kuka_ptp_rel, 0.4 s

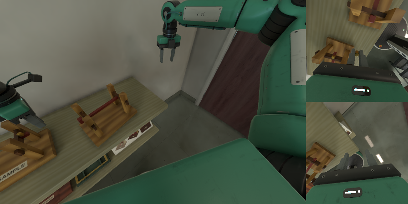R joints 124 37 -119 82 -63 87 39, 661 -270 272, 0 0 -100, -4 -100 0, 52. L joints 82 66 -62 125 -80 110 7, 441 321 213, -2 1 -100, -80 -61 1, 13. Torso joints 558. Base. Camera 131 -22 547, 64 -20 -74, -30 -96 0

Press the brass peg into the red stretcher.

R: PTP_REL {A1 -0.17, A2 0.07, A3 -0.24, A4 0.33, A5 -0.13, A6 -0.48, A7 0.14}
L: PTP_REL {A1 8.65, A2 -15.20, A3 -12.58, A4 -7.97, A5 -1.27, A6 -5.52, A7 6.32}
L: GRIP(0.1)
SET_torso({t1 4.4})
